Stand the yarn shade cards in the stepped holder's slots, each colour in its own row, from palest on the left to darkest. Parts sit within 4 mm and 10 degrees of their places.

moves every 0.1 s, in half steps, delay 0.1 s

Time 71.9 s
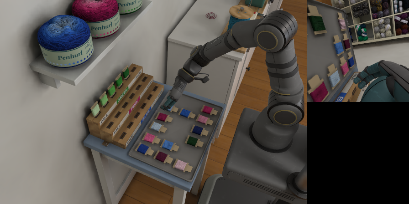C547 R515706434456589513465497406043t513512604i518567606m504567605e582609413

R567534419482504455500
R566536420482504455500
R563538424482504455500
R556540432482502455500
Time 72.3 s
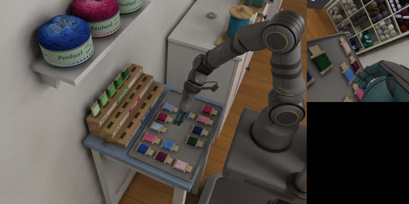C547 R528712420481598505462497408043t513512604i518567606m504567605e583608411

R548538442480502456500
R533536457484500463500
R521530472486500471500
R510520485492500482500
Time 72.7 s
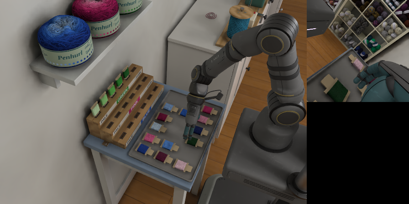C547 R536719410504600495460497408043t513512604i518567606m504567605e577611411

R504510495
hold
hold
hold
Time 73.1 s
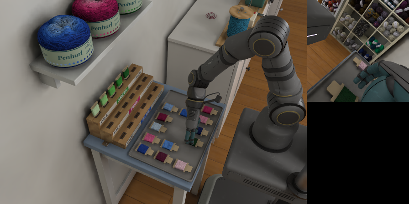C547 R537721409510599492460497408043t513512604i518567606m504567605e575611411

R498514501
R496528500498500501500t500503500i500497500m500497500
R496536500t500505500i500495500m500495500
R496534500t500505500i500495500m500495500
R498522501t500505500i500494500m500495500
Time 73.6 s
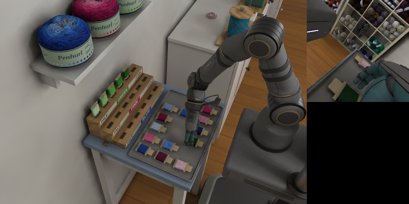C547 R537725409510599491460496408037t513514604i518564606m504563605e571614412

Rt500504500m500496500
Rt500502500m500499500
R500504500501500502500t500509498i500494498m500498499
R499496503504500507500t501515496i499490497m500496498
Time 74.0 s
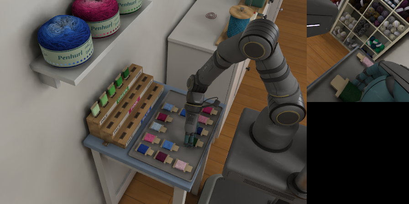C547 R536727409510599492460496408032t513516605i518561606m504561605e570615412

R500486504505502513500t501516496
R494468515508502523500t501516497i499490498m500495499
R488452527513504532500t501513497i500491498
R475440546518504536500t500510498i500492498m500496499
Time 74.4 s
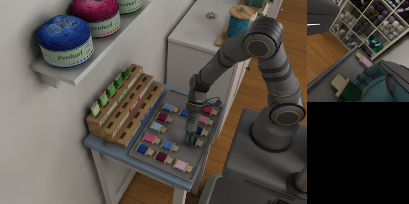C547 R536725410503600495460496409030t513518604i517560605m504560605e574613412

R464434563519506538500m500496499
R455432580519506538500
R446434589520506539500i500493499m500497499
R441438596520508539500
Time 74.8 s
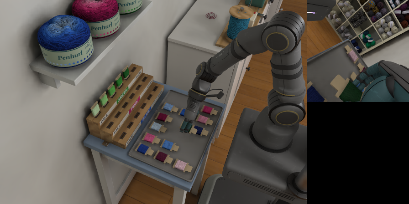C547 R529713421480598506457497410030t513517604i518559605m504560605e586607411

R438440598520506539500
R437444601519506538500
R437448601520506537500
R434454600521504538500
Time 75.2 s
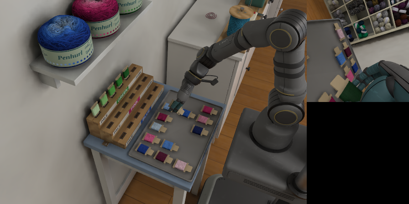C547 R518703438459589518455497411030t513517604i518560605m504560605e586608413

R433456599521502538500
R432462597521502538500t501512498i500492498m500496499
R432464597521500538500t502514497i500491498
R431470598521498538500m500495499
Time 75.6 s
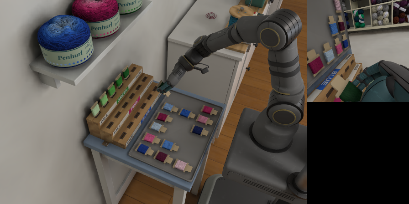C547 R506696454441576528454498411030t513517604i518560605m504560605e580611418

R430474596521496538500i499491498
R426480594520496539500
R427486591520496539500t501514497m500496499
R427496584521496541500e446562555
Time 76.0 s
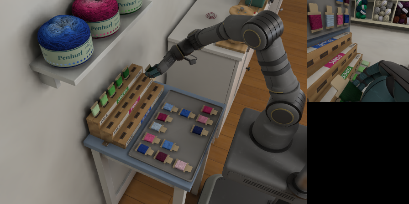C547 R495691469428560534456498410030t513517604i518560605m504560605e574616424

R432504575521496541500
R440516556518496540500
R453522542517496539500
R468524525515498535500
